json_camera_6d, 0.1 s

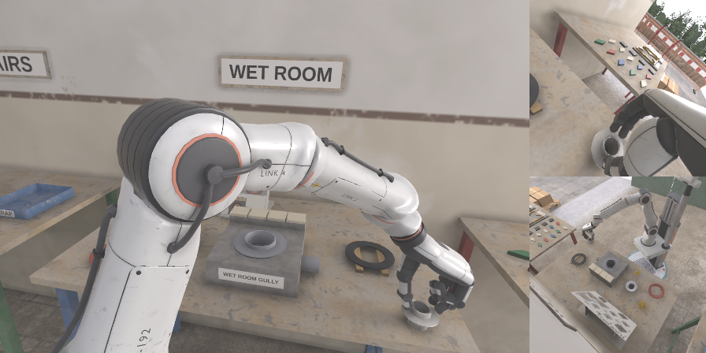R 353 278 673, -2 94 34, 100 1 5, 44, tips 22 34 177, 34 99 178, 9 99 178, -14 57 94, -30 55 84. Base. Camera 548, 3 -94 -35
{"arm": {"position": [0.353, 0.278, 0.673], "rotation": [-0.044, -0.341, 0.939, 0.999, 0.006, 0.049], "gripper": 0.044, "thumb": [0.022, 0.034, 0.177], "index": [0.034, 0.099, 0.178], "middle": [0.009, 0.099, 0.178], "ring": [-0.014, 0.057, 0.094], "little": [-0.030, 0.055, 0.084]}, "base": [0.000, 0.000, 0.000]}

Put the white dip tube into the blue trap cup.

{"arm": {"position": [0.353, 0.286, 0.676], "rotation": [-0.044, -0.342, 0.939, 0.999, 0.005, 0.049], "gripper": 0.044, "thumb": [0.021, 0.033, 0.177], "index": [0.034, 0.099, 0.178], "middle": [0.009, 0.099, 0.178], "ring": [-0.014, 0.058, 0.093], "little": [-0.030, 0.055, 0.084]}, "base": [0.000, 0.000, 0.000]}
